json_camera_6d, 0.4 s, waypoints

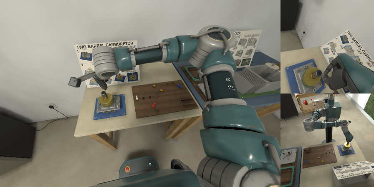R -186 -29 478, 0 60 80, -69 -58 43, 0, tips 14 41 121, 17 52 122, 6 43 68, -10 40 60, -21 40 55. Base. Head -10 52. Camera 548, 0 -61 -79
{"arm": {"position": [-0.186, -0.029, 0.478], "rotation": [-0.721, 0.557, -0.412, -0.693, -0.578, 0.431], "gripper": 0.000, "thumb": [0.014, 0.041, 0.121], "index": [0.017, 0.052, 0.122], "middle": [0.006, 0.043, 0.068], "ring": [-0.010, 0.040, 0.060], "little": [-0.021, 0.040, 0.055]}, "base": [0.000, 0.000, 0.000], "head": [-0.175, 0.908]}

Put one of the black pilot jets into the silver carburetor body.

{"arm": {"position": [-0.046, -0.013, 0.562], "rotation": [-0.744, 0.566, -0.356, -0.667, -0.596, 0.446], "gripper": 0.009, "thumb": [0.015, 0.029, 0.124], "index": [0.015, 0.064, 0.126], "middle": [0.006, 0.043, 0.074], "ring": [-0.010, 0.041, 0.065], "little": [-0.021, 0.039, 0.059]}, "base": [0.000, 0.000, 0.000], "head": [-0.175, 0.908]}
